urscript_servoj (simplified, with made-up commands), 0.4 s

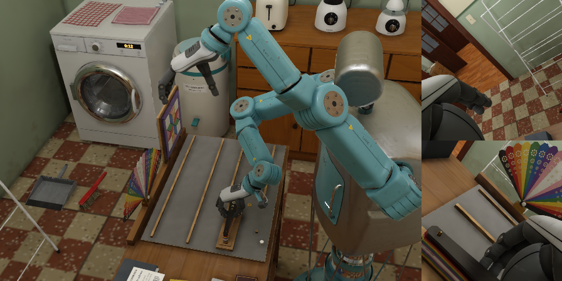R joints 72 21 -96 116 27 -105 113, 428 -65 71, 4 -2 -100, 94 -33 5, 18, tips 15 30 124, 23 63 125, 7 63 125. L joints 142 -13 -48 11 52 -105 22, 534 51 636, 0 0 -100, -100 0 0, 96, tips 15 12 123, 21 -106 124, 4 -106 125. Torso joints 313. Base. Camera 574 945 1225, -7 -77 -63, -99 12 -4
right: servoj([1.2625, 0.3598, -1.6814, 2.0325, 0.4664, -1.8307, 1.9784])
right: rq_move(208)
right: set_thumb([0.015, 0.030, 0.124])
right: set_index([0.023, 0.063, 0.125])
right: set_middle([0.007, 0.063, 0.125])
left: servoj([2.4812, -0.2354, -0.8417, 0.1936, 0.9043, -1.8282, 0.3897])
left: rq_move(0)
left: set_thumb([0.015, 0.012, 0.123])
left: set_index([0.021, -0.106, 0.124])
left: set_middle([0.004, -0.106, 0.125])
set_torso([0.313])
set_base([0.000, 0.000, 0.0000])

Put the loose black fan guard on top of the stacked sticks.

right: servoj([1.2544, 0.3646, -1.6827, 2.0276, 0.4603, -1.8158, 1.9794])
right: rq_move(201)
right: set_thumb([0.015, 0.029, 0.124])
right: set_index([0.023, 0.064, 0.125])
right: set_middle([0.007, 0.065, 0.125])
left: servoj([2.4827, -0.2368, -0.8418, 0.1893, 0.9041, -1.8267, 0.3878])
